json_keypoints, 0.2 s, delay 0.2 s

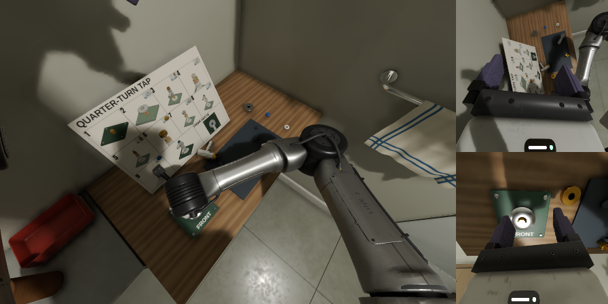R 350 99 67, 19 14 -97, 85 -53 9, 70. L 530 104 518, 48 -54 -70, -87 -42 -27, 94. Base. Head -4 62. Camera 225 -5 575, 47 -4 -88, -8 -100 0
{"right": {"points": [327.0, 82.1, 183.6, 312.0, 122.9, 63.1, 388.0, 75.7, 71.1]}, "left": {"points": [472.8, 168.4, 601.2, 480.7, 79.7, 502.6, 579.4, 128.0, 533.0]}, "base": [0.0, 0.0, 0.000], "head": [-0.077, 1.075]}

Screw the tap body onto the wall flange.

{"right": {"points": [397.5, 27.1, 198.0, 402.0, 73.9, 82.5, 459.3, 38.5, 90.3]}, "left": {"points": [472.9, 168.2, 601.2, 480.8, 79.4, 502.6, 579.5, 127.7, 533.0]}, "base": [0.0, 0.1, 0.000], "head": [-0.074, 1.073]}
